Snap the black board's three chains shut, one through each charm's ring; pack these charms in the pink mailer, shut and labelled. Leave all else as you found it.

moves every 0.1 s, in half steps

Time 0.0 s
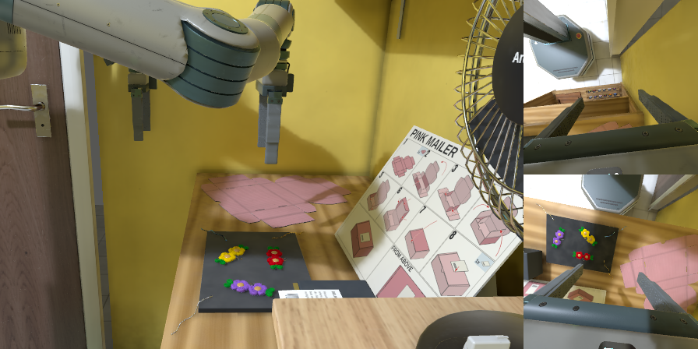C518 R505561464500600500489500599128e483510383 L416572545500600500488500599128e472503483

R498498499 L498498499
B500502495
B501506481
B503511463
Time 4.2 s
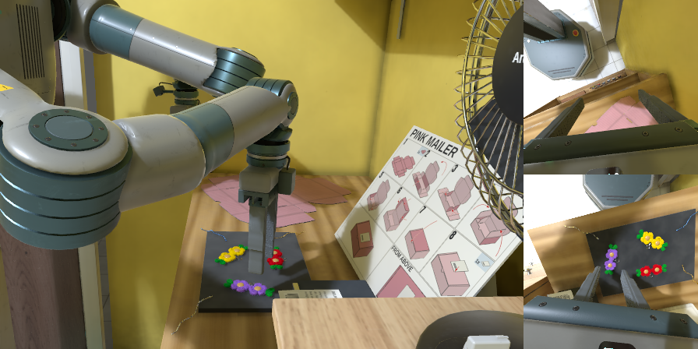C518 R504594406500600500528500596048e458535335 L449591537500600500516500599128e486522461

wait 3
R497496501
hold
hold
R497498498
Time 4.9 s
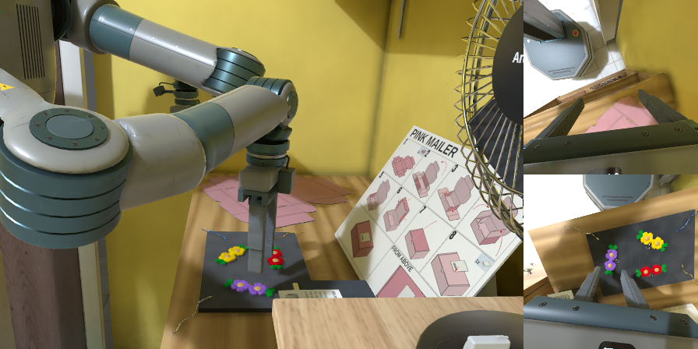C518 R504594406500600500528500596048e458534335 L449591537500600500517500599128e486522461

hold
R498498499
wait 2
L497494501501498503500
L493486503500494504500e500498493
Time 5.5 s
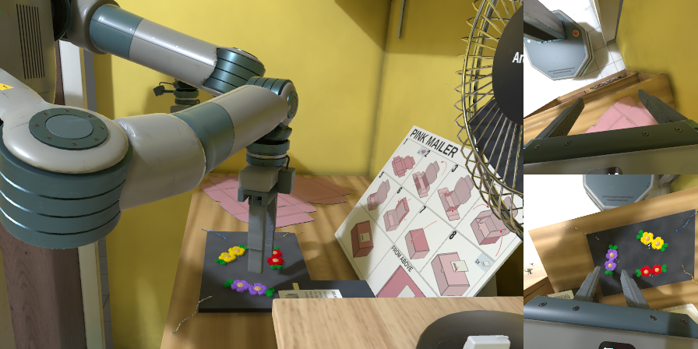C518 R504594406500600500528500596048e458534335 L449591537499600500516500599128e486521461

L492472505501490510500e497494493
L488460509501486514500e500494488
L485446510504482521500e497488486
L478432513505478526500e498488485
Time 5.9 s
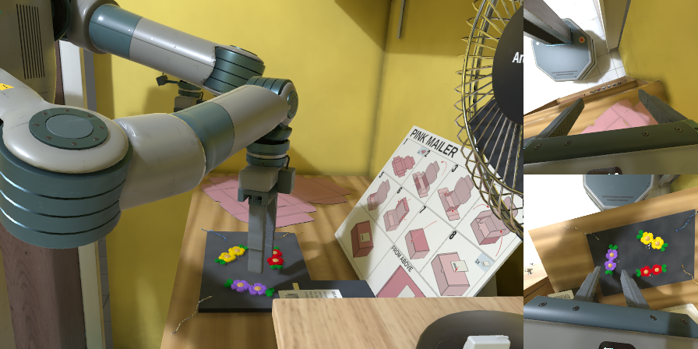C518 R504594406500600500528500596048e458534335 L448584538490599501507500600128e486520460

L476416513510474530500e495486485
L470402515514470532500e496488484
L467390513519466535500e494488482
L463380510523462535500e494488482
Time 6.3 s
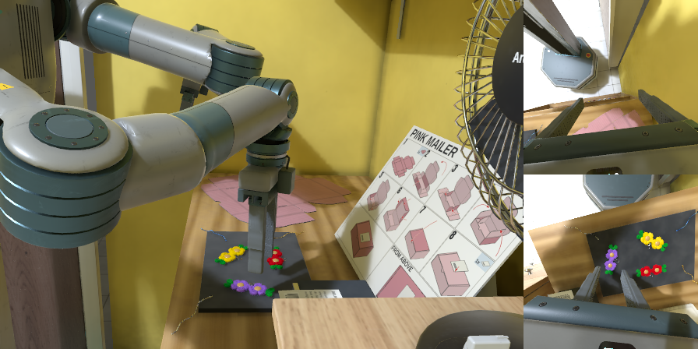C518 R504594406500600500528500596048e458534335 L443568540471596505490492599128e486518458

L463372508528460535500e494486482
L460368504530460535500e495488478
L461368499531462533500e495488481
L464374494532464529500e495490485
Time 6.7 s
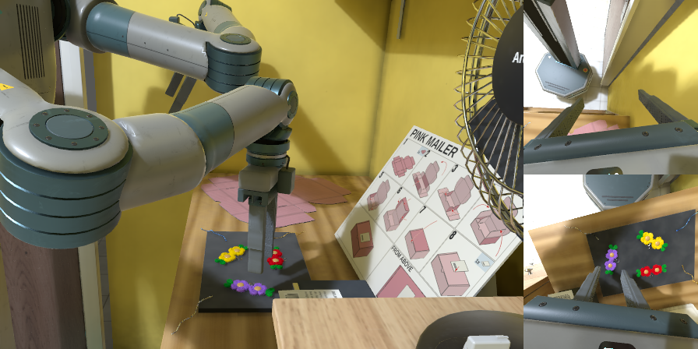C518 R504594406500600500528500596048e458534335 L437546541452587512472472592128e485515455

L466386491531466526500
L470402489527472521500
L477422488523478516500
L483444490516484512500
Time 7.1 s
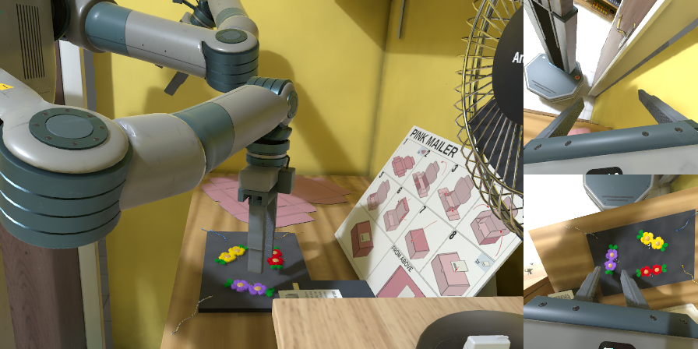C518 R504594406500600500528500596048e458534335 L433530539441579517462454580128e485513453

L490468494
L492484498
L496494500502498501500
hold
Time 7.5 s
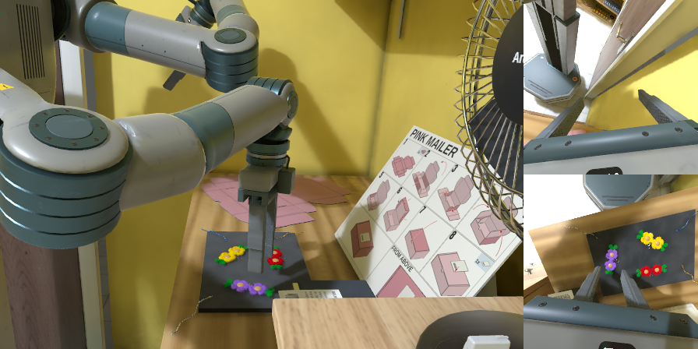C518 R504594406500600500528500596048e458534335 L432527538438577517461451578128e485513452

hold
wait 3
L496498502
hold
hold
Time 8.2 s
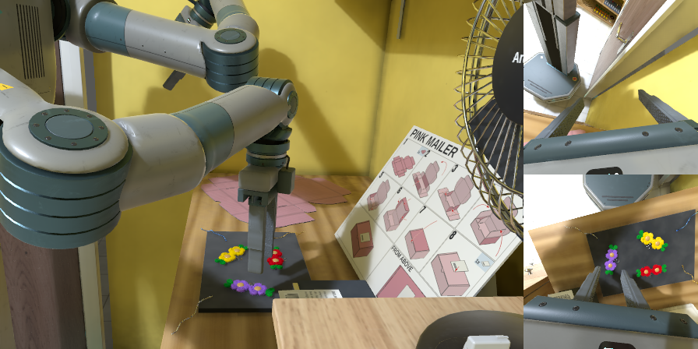C518 R504594406500600500528500596048e458534335 L432527538438577517461451578128e485513453

hold
L499486509512492503460
L501472517529482506460
L506452529550470510460e493584535
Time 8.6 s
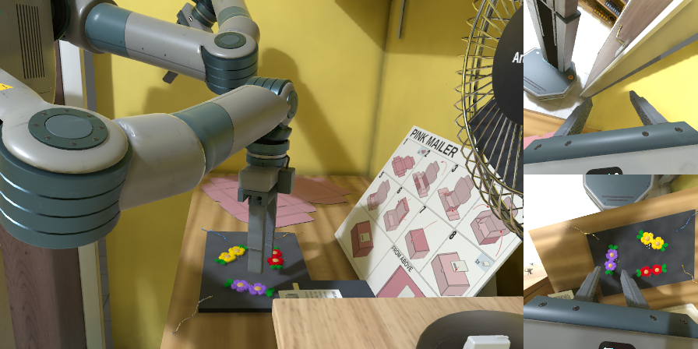C518 R504594405500600500528500596048e458534335 L432524540436574521457443570088e485515453

L511440535566464510460e489604552
L518430536577462507460e487608553
L522426532583464506465
L528424527587470504500
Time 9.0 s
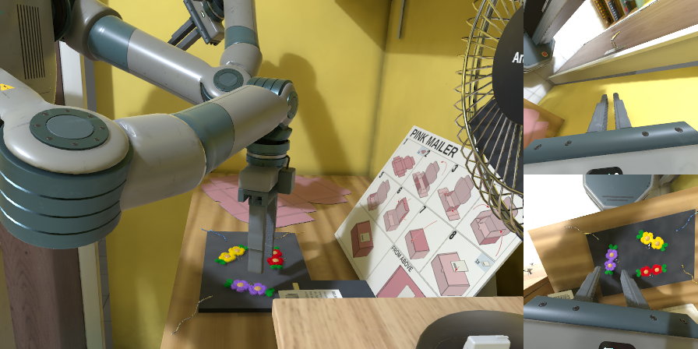C518 R504594406500600500528500596048e458534335 L436513546427558535449419528014e483531461

L532424520588474502500
L539424512590480498500
L546426505591486497500
L551428496592492495500
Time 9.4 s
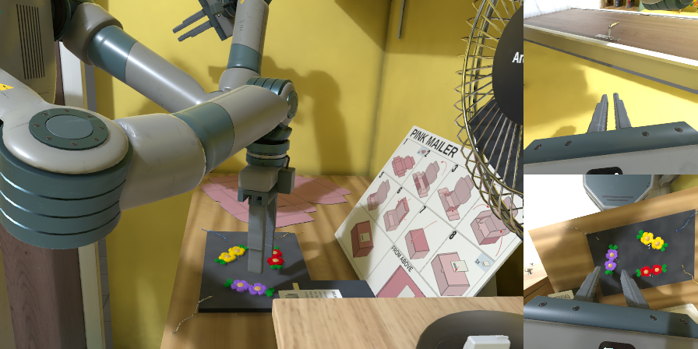C518 R504594406500600500528500596048e458534334 L443500548422536552448418478014e479544468

L557430488593496493500e465572535
L560432478592502491500
L565434469592506488500
L567438459590512487500
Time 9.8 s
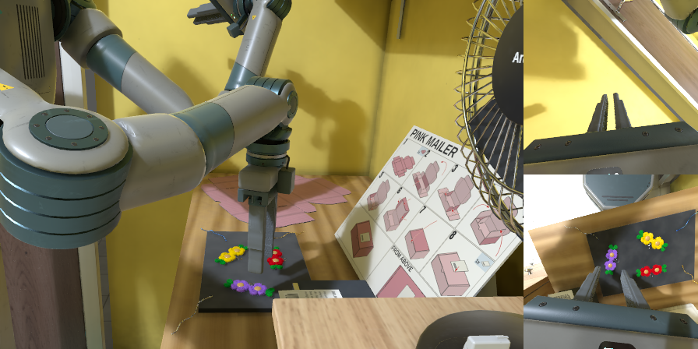C518 R504594405500600500528500596048e458534334 L454489544424508565443444440014e473556474

L569442453590516487500
L571446445590520487500
L572450436588524486500
L571454429587528485500
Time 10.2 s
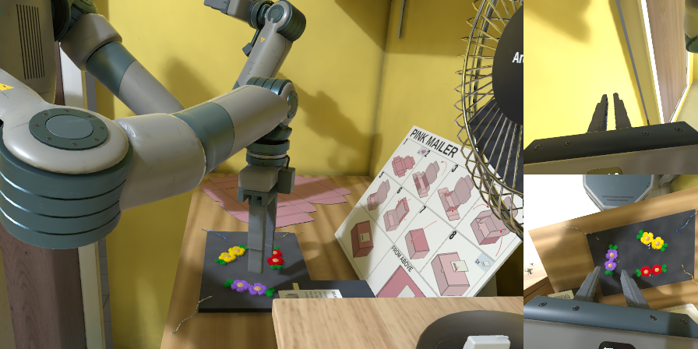C518 R504594406500600500528500596048e458534334 L466480534432479570432485429014e468565484

L571458422585530486500
L570462416585534486500e481524585
L570468412584536488500e484516591
L568474408583540490500e486510588
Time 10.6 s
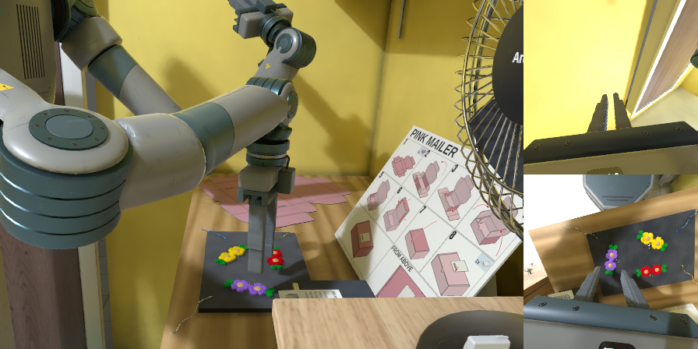C518 R504594406500600500528500596048e458534334 L479475520443450565419523446014e464570497

L567480405581542493500e488506582
L566486402579546497500
L566490400578548498500
L567496398578550503500
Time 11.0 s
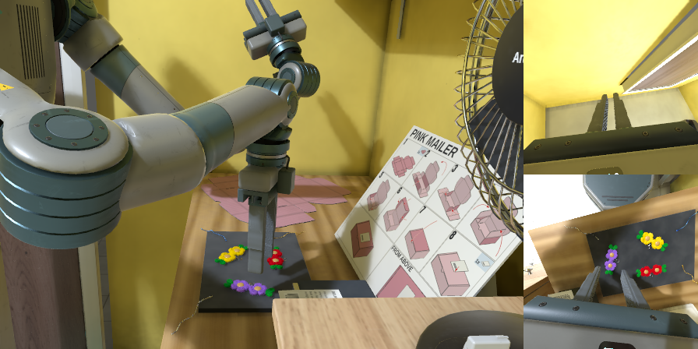C518 R504594406500600500528500596048e458534334 L491473503457424549410541485014e462571510

L569502394576552509500
L570510393576552513500
L572516389573554519500
L574524386573552523500
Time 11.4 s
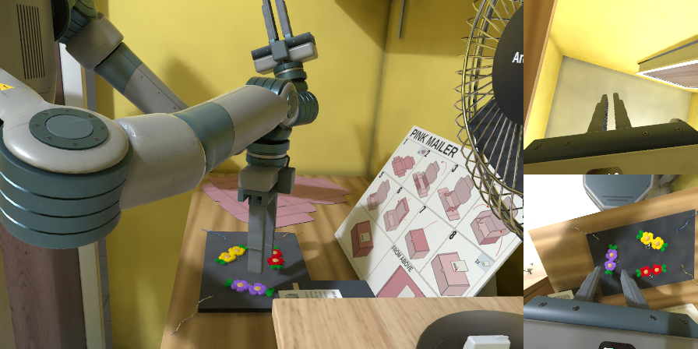C518 R504594406500600500528500596048e458534334 L503475485475406522410531531014e461569522

L574530381571552529500
L575538377573548535500
L576546371572546539500
L576556364573540542500
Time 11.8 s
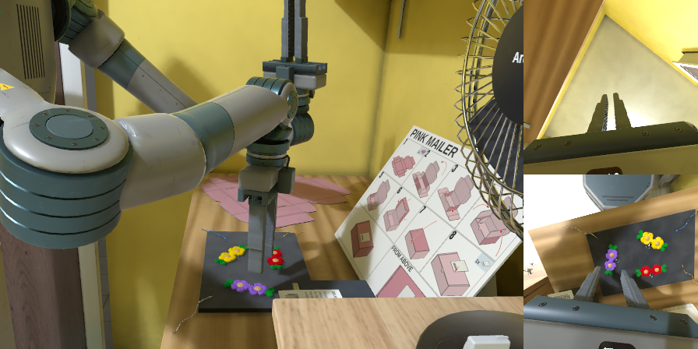C518 R504594406500600500528500596048e458534334 L516482464496401486421495561014e461564533

L577564357573534545500
L577572350578524545500e521446546
L576578347581516544500e527438540
L573584353584506542500e533432534
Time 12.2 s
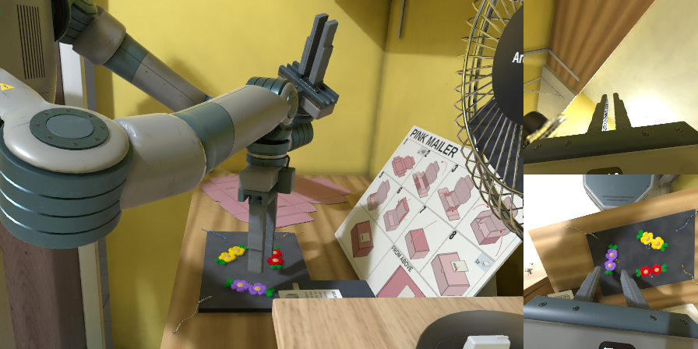C518 R504594406500600500528500596048e458534334 L528494442513414450436455562014e464556541

L569588359585498538500
L564588375585490530500
L560588394582484527500
L554588416580482523500
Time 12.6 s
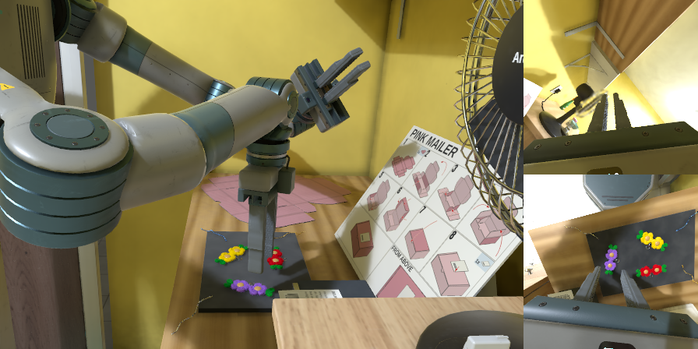C518 R504594406500600500528500596048e458534335 L540511419530455416449418525014e470544545

L547586435578480522500
L540586457575478520500
L533586473572476520500
L523588493568476523500e525448497
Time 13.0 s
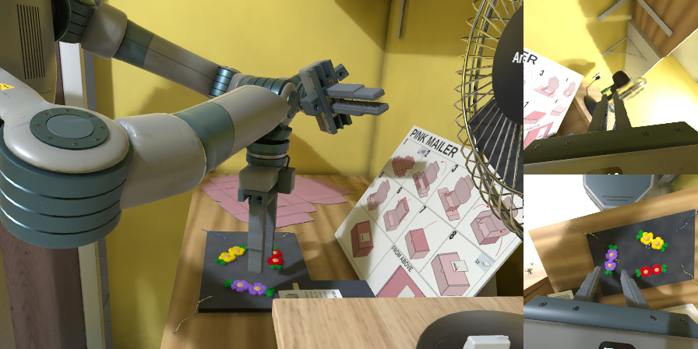C518 R504594406500600500528500596048e458534335 L548527411545497411459411482014e475535545

L514588511566474526500e526444495
L503590530564472530500e525442497
L493592547562472533500e524444496
L477594565559470541500e522442499
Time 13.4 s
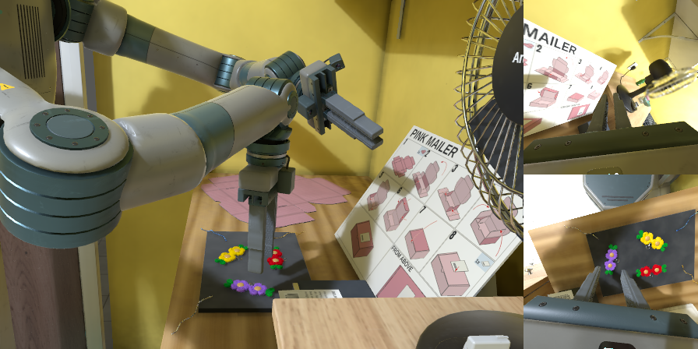C518 R504594406500600500528500596048e458534335 L549542416555536424480418446014e478527545

L465594581556468546500e520442498
L446594596553464556500e518444497
L428590606549460562500e516448496
L405584606542458570500
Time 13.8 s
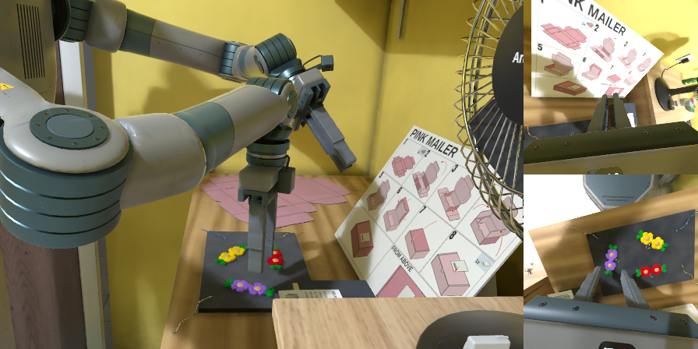C518 R504594406500600500528500596048e458534335 L540558432550571451517437424014e481518546

L386578599536458576500
L360572584529460579500
L341568565524464580500e505496491
L325564541519474577500e501510494
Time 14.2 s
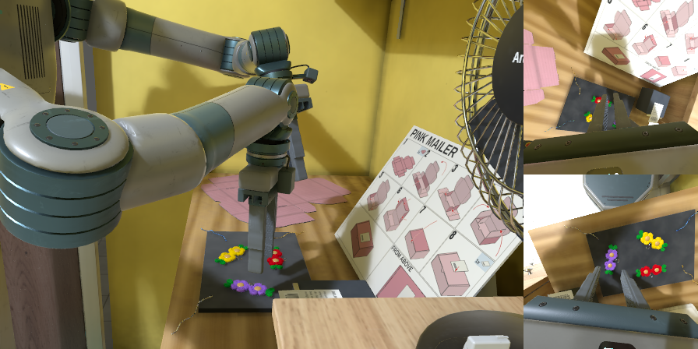C518 R504594406500600500528500596048e458534334 L517571446522594473556466425014e481515546

L323560521513482571500e499522490
L341550504509490559500
L371538497502494546500
L418522492501498529500
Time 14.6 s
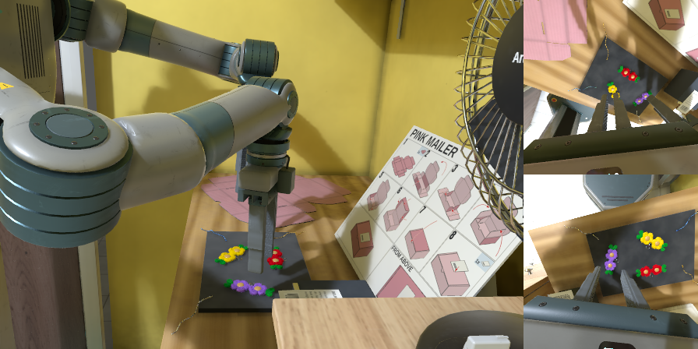C518 R504594406500600500528500596048e458534335 L495578448495598478568488428014e481519546

L456510495
hold
hold
hold
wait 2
